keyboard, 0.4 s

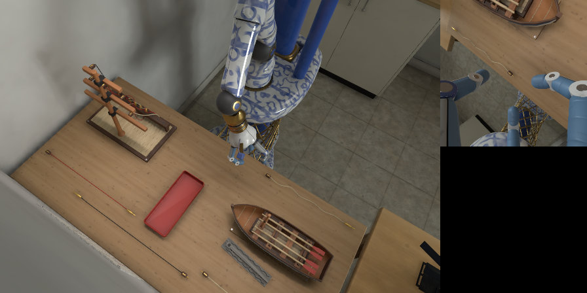R 158 947 466, 37 90 -24, -75 44 49, 63, tips 0 -48 147, 32 18 139, -30 17 137. Base. Camera 1152, 5 88 47, 100 -6 0

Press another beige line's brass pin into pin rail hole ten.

> d67 f25 s30 x29 thumb 0 16 -13 index -9 -5 -2 middle 7 -4 -1
